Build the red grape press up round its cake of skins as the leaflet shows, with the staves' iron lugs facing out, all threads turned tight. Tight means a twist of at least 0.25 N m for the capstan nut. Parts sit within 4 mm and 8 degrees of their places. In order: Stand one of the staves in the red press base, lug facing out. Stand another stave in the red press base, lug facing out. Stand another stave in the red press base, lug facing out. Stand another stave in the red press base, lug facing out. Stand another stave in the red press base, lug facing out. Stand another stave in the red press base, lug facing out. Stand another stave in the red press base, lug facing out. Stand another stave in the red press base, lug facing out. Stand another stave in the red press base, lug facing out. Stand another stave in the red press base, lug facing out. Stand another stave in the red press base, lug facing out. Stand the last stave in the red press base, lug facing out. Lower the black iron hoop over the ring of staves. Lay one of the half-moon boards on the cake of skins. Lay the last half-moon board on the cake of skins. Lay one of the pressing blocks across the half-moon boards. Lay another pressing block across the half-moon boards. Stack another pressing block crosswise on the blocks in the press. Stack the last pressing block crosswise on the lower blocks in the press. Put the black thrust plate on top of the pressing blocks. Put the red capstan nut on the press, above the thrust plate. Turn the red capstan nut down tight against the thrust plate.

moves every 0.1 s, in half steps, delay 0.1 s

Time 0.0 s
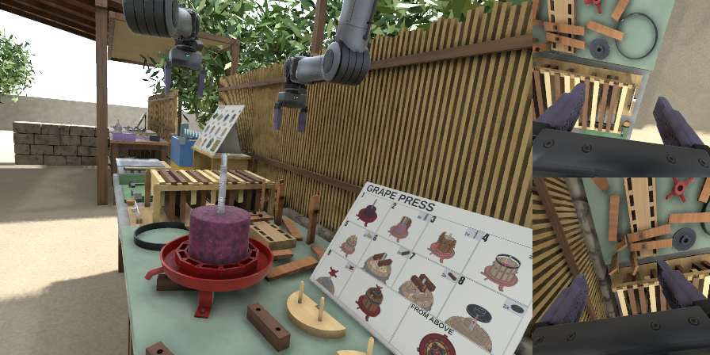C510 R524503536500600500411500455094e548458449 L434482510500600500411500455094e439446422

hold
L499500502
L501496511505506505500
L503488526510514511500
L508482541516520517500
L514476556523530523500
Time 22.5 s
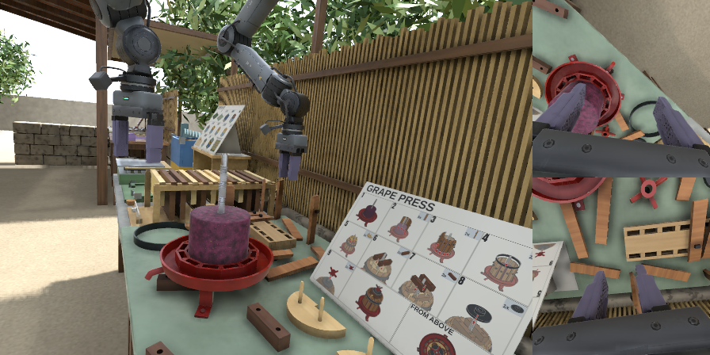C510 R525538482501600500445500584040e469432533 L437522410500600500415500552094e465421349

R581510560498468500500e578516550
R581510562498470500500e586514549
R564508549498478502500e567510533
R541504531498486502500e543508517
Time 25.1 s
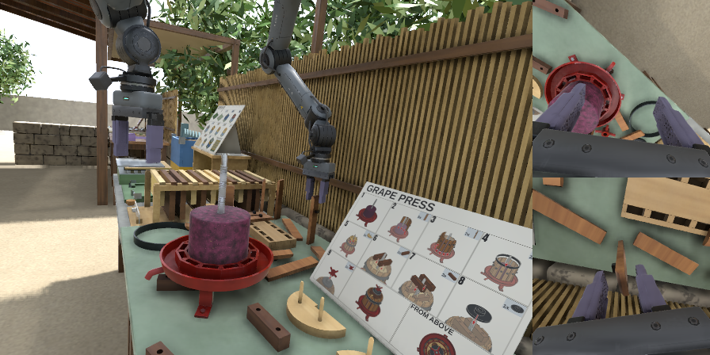C510 R550559501500600500424500565039e506440546 L437522410500600500415500552094e465421349

hold
hold
hold
hold
R500494500
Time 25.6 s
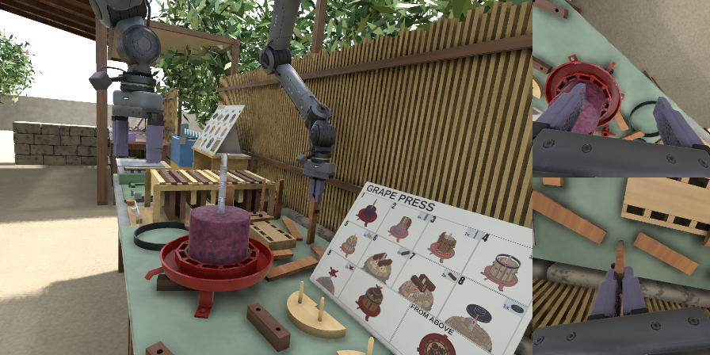C510 R550559501500600500424500565011e506440546 L437522410500600500415500552094e465421349

R500474502e507486517
R498454498e510476531
R490438479500498500500e500478526
R478434452
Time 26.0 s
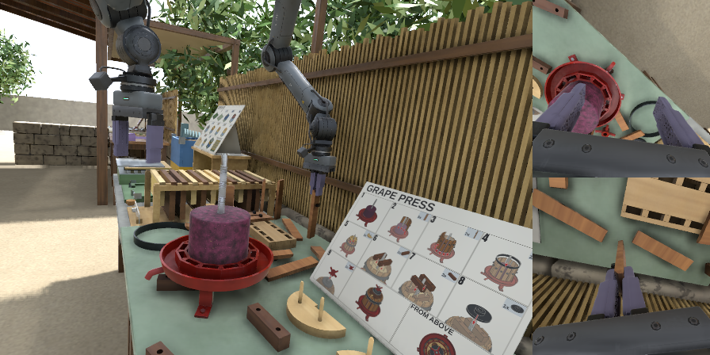C510 R549551500501600500424500565011e507437550 L437522410500600500415500552094e465421349

R466450426500496500500
R457470409
R454480399500496500500
R454484399500496500500
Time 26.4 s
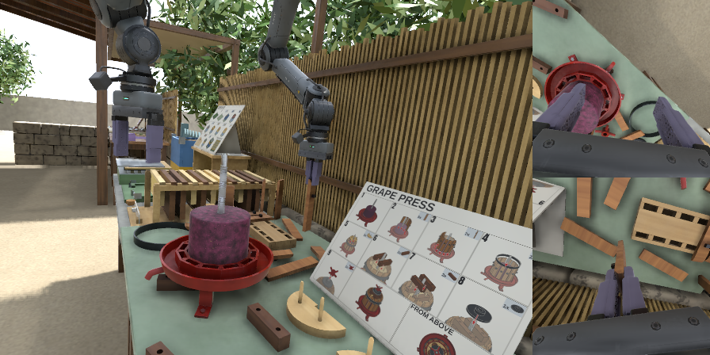C510 R541541483500600501422500563011e504437549 L437522410500600500415500552094e465421349

R454484401498496500500
R454486401498496500500
R454486401500496500500
R454486399500496500500
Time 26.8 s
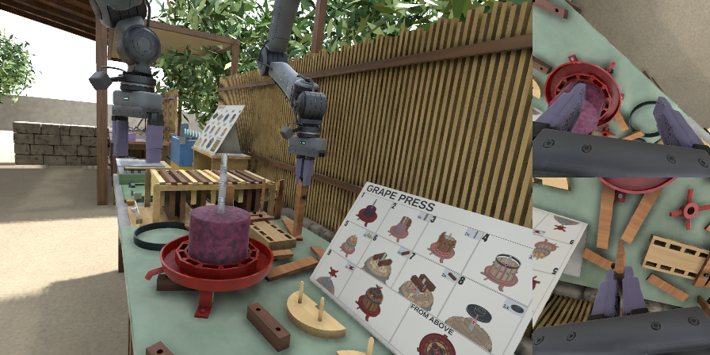C510 R532538464500600500420500561011e504444540 L437522410500600500415500552094e465421349

R454488399498496500500
R452488401498496500500
R452486401500496500500
R452488399500496500500
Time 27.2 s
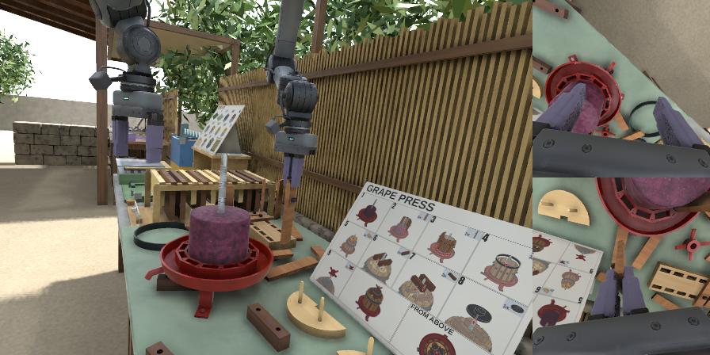C510 R520535439500600500418501558011e512452527 L437522410500600500415500552094e465421349

R450488400500496500500
R447490408500496500500
R440500428498496500500
R434512457
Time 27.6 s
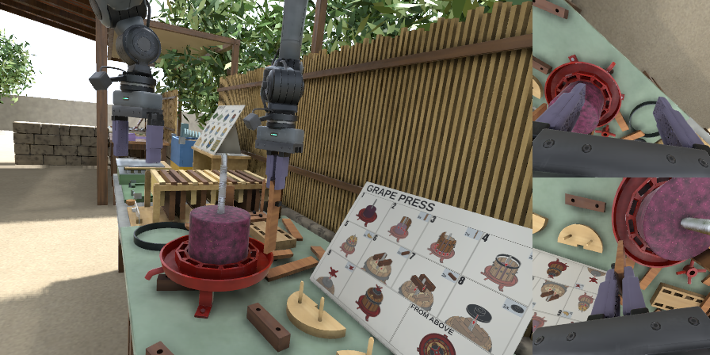C510 R509533418501600500417501555011e516459507 L437522410500600500415500552094e465421349

R443518490500498502500
R463518511
R483510511
R494502504
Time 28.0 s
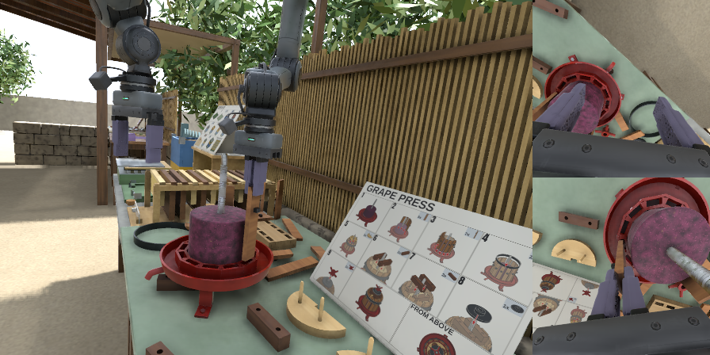C510 R498537416500600500416500554011e514459501 L437522410500600500415500552094e465421349

hold
hold
R500502500
R500504500500502498500
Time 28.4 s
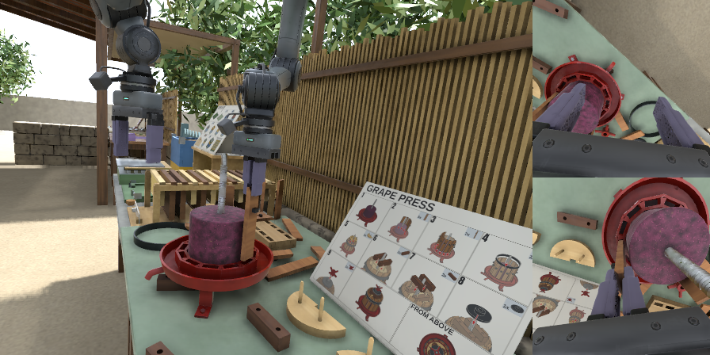C510 R498537416500600500416500554011e514459502 L437522410500600500415500552094e465421349

R500506500502502498500
R500510500e510500495
R500510500e506498498
R502510500e498498498
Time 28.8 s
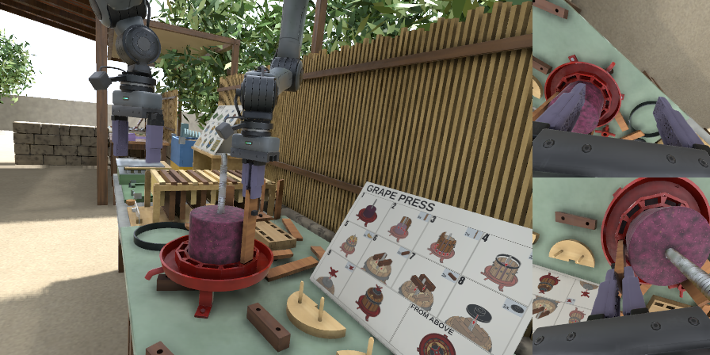C510 R498539416501600501416501555011e515459501 L437522410500600500415500552094e465421349

R498512502e496500498
R500512500e498502496
R502510500e494500496
R500510500
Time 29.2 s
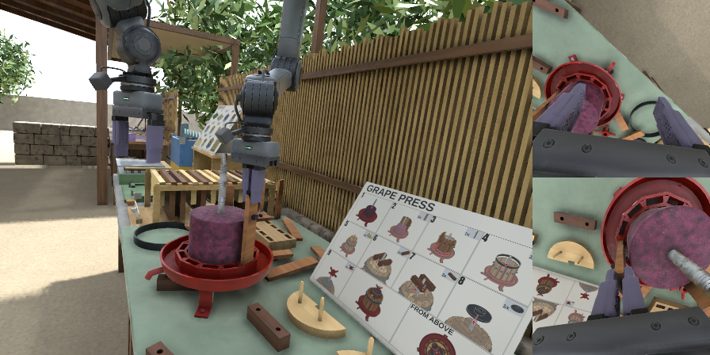C510 R498541416501600500416500555011e515459500 L437522410500600500415500552094e465421349

R500510500
R500510500
R500510500
R500512502
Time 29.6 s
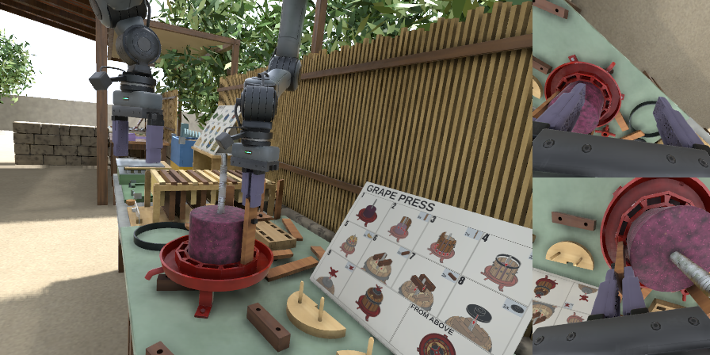C510 R498544416501600501416500555011e514459499 L437522410500600500415500552094e465421349

R500512502
R500510500
hold
R500500500
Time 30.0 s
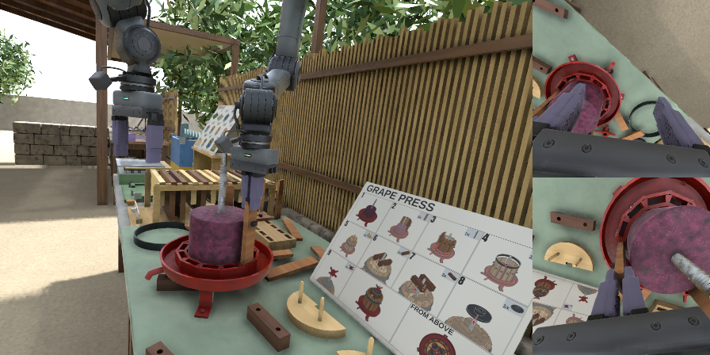C510 R498545416501600501416500555011e513459499 L437522410500600500415500552094e465421349

R500500502
hold
hold
hold
hold
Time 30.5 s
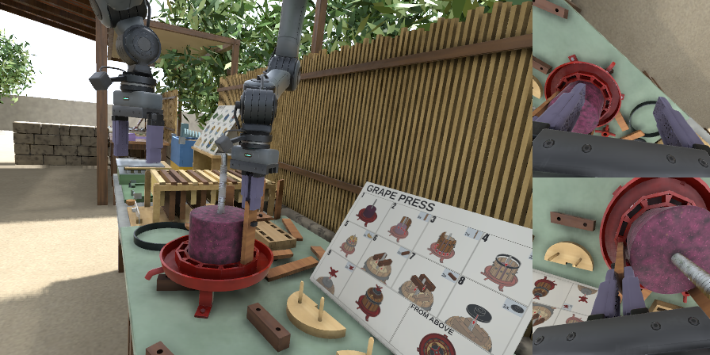C510 R498545416501600500416501555011e513459499 L437522410500600500415500552094e465421349

R500500500500500500529
hold
hold
hold
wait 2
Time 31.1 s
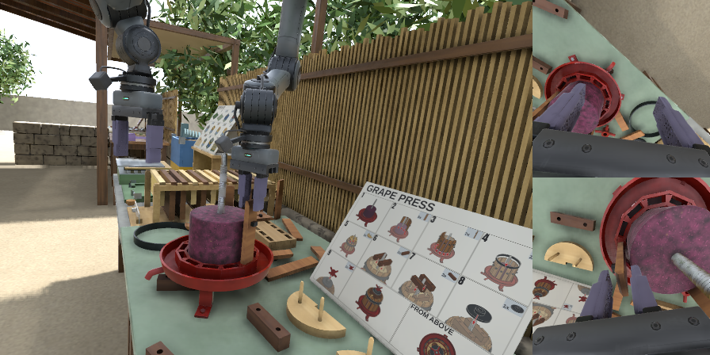C510 R498545416501600500416501555035e513459499 L437522410500600500415500552094e465421349

hold
hold
R500490500
R500468500
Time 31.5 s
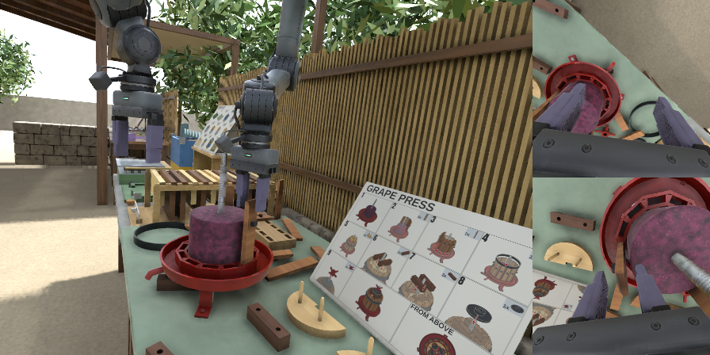C510 R498545416501600501416501555040e513459499 L437522410500600500415500552094e465421349

R503454516
R508456548
R512468579
R516484597
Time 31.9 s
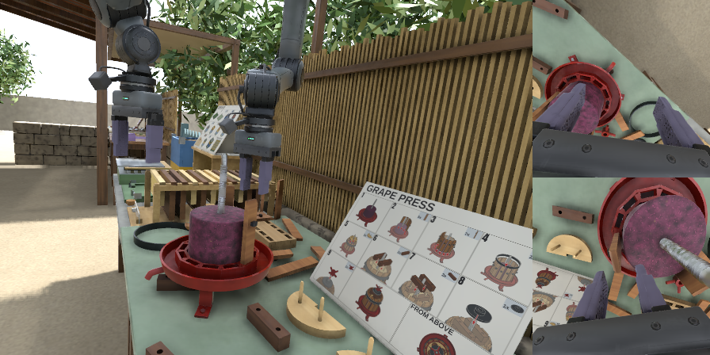C510 R499535423501600500416501555040e517459505 L437522410500600500415500552094e465421349

R518498603500502500500
R518504605e521464593
R516504605
R518504605
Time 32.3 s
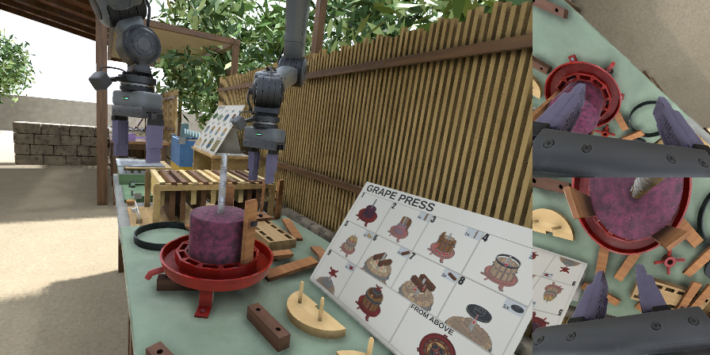C510 R503535446501600500417501555040e522452526 L437522410500600500415500552094e465421349

R516504605500502500500
R516506605
R518506605e498440576
R516506605e497436570
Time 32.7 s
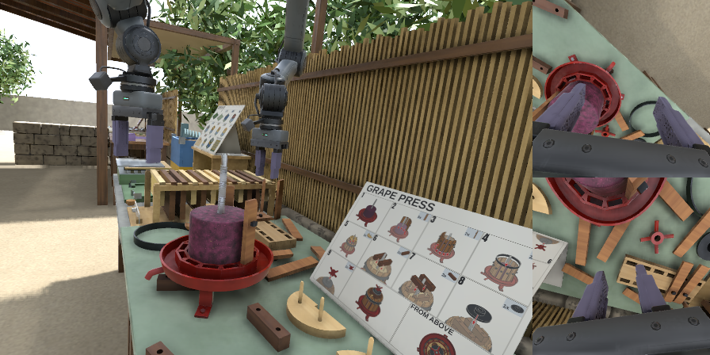C510 R507536469501600500417501556040e522441545 L437522410500600500415500552094e465421349

R518506605500502500500e493432565
R516506605e491432559
R518506605
R518506605
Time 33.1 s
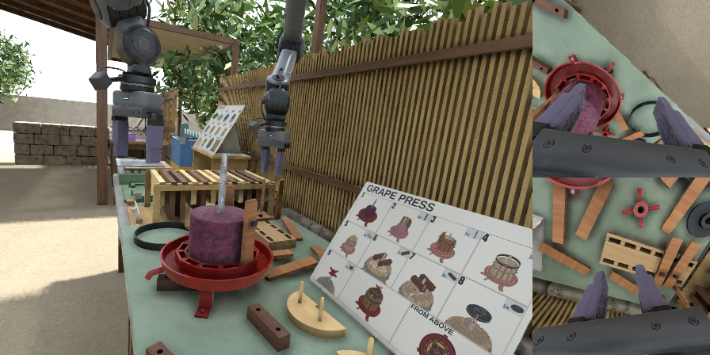C510 R511537493501600500418501557040e521426560 L437522410500600500415500552094e465421349

R516506605
R516506605500502500500
R518506603
R518506603
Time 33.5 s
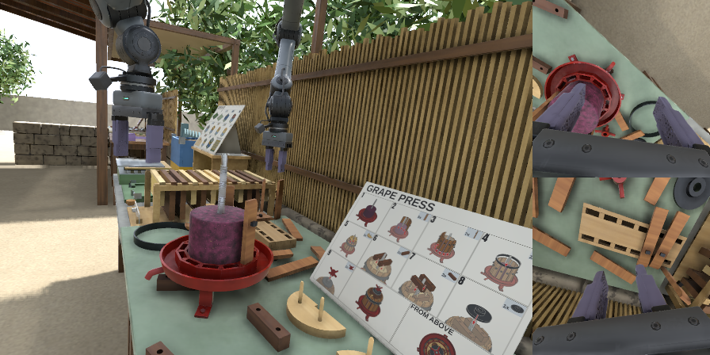C510 R514538516501600500418501558040e518412569 L437522410500600500415500552094e465421349

R516506605
R516506605
R518506605500502502500
R518506603
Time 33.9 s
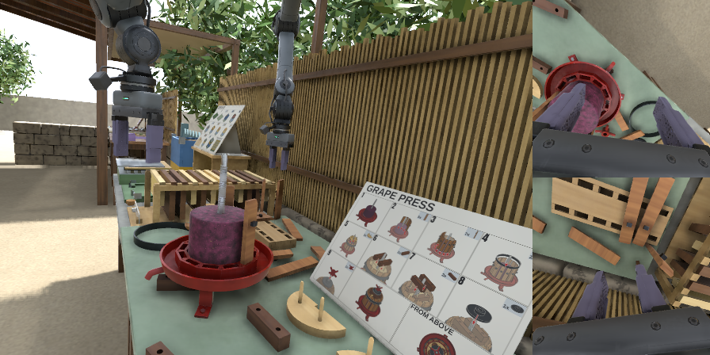C510 R518540539501600500418501558040e515401573 L437522410500600500415500552094e465421349

R515504593
R511502567
R507502538
R503502514
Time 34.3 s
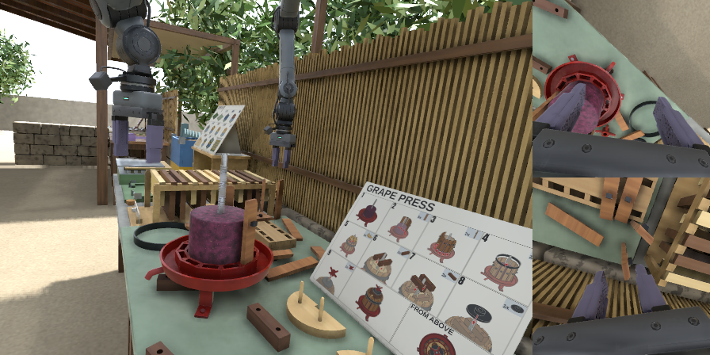C510 R521540557500600500419500558040e514397575 L437522410500600500415500552094e465421349

hold
hold
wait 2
R503510508
R507520515500502500500
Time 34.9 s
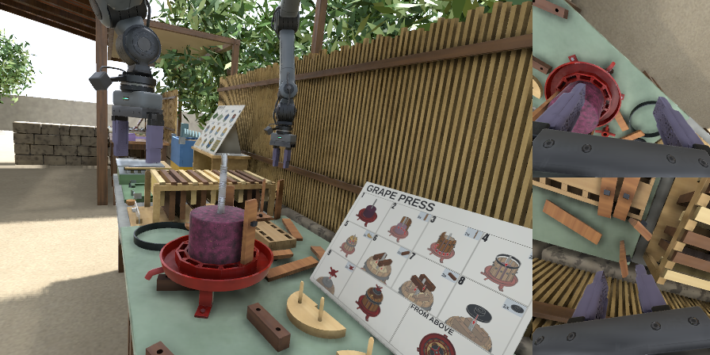C510 R521540558500600500419500558040e514397575 L437522410500600500415500552094e465421349

R509536515
R507550513500502498500
R504556506
R502554502
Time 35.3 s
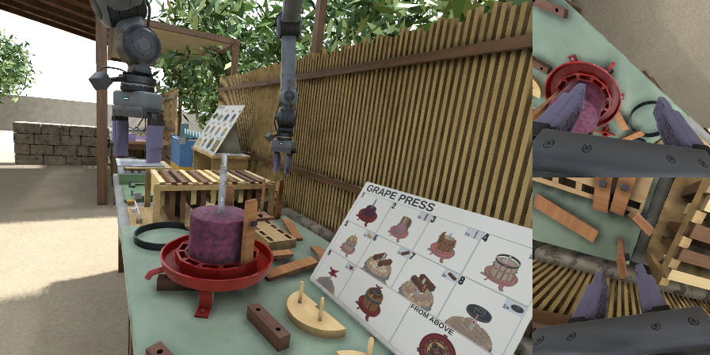C510 R523548561501600500420501559040e517403572 L437522410500600500415500552094e465421349

R500542500
R500528500
hold
R500504500
